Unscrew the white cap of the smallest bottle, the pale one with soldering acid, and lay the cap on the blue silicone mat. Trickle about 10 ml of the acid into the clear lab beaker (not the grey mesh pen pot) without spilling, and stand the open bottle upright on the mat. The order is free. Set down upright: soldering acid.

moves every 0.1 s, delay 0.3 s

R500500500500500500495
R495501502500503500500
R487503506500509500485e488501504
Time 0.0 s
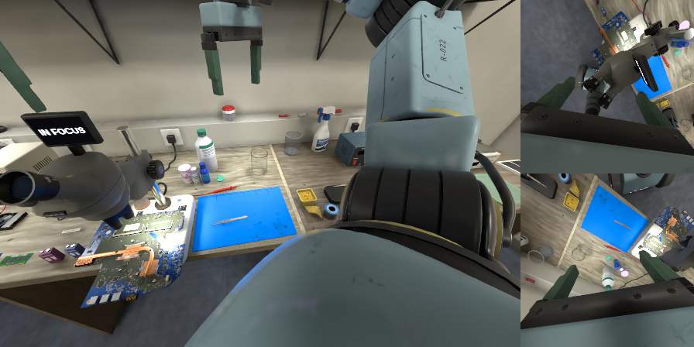C540 R487527355500600500440500420110e557496342 L422522293500600500560500580110e421482219

R476506510500517500500e477502508
R465510515500524500486e467499507
R458512518500529500500
R456512519500533500486
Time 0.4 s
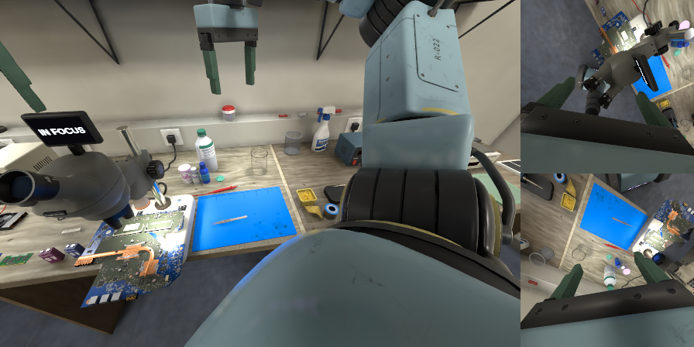C540 R484528357500600500433500426093e555496343 L422522293500600500560500580110e421482219

R459510519501535500500
R464509518501535500488e461500500
R471507515501535500500
R479506513501535501490
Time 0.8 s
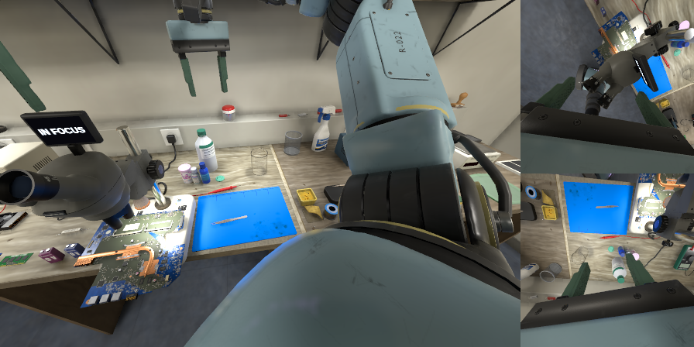C540 R468532363500600500410500456065e538494344 L422522293500600500560500580110e421482219

R484506511501535501500e482504500
R488508510500535501495e485507502
R489513509500533500500
R489517508501532500500
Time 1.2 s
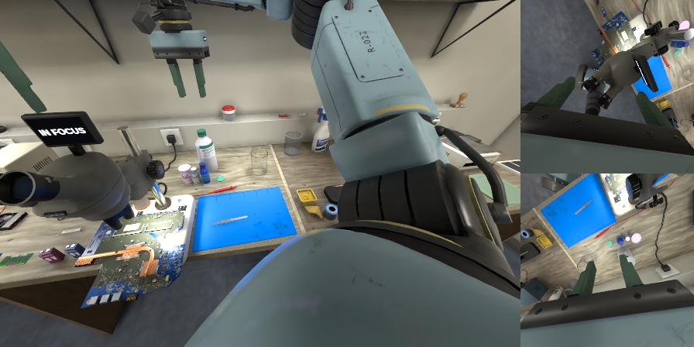C540 R455536370500600500401500513043e524494344 L422522293500600500560500580110e421482219

R488522507501531500500e489511504
R488527508500531501500e490518508
R488532509500531501500e490518507
R487534508500531500500e488516505
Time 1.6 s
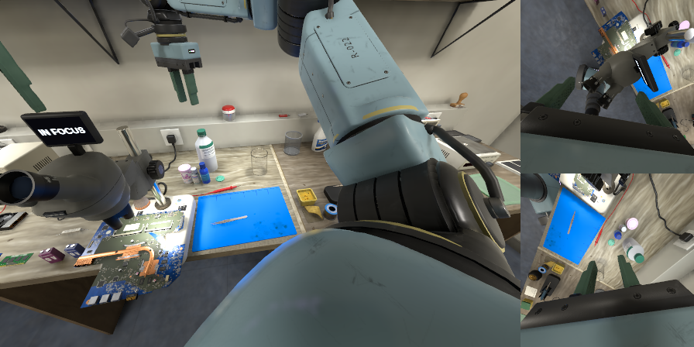C540 R450542374500600500419500559038e518497344 L422522293501600500560500580110e421482219

R487534506500530500500e487519506
R487534507500530500500
R487535508500530500500
R486535508501530500500
